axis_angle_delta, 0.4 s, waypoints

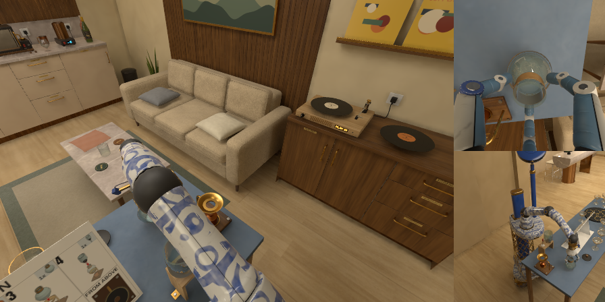R 649 173 931, -1 2 -100, 97 -26 -1, 65, tips 0 -40 146, 35 20 146, -35 20 146. Base. Camera 19 116 1622, 71 -32 -62, -41 -91 0

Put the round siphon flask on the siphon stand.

position: 0.0 0.0 0.0; rotation: 0.15 -0.98 0.12 0.1; gripper: 6.3; thumb: 0.0 0.3 0.1; index: -0.1 -0.1 0.1; middle: 0.2 -0.1 0.1
base: 0.0 0.0 0.0
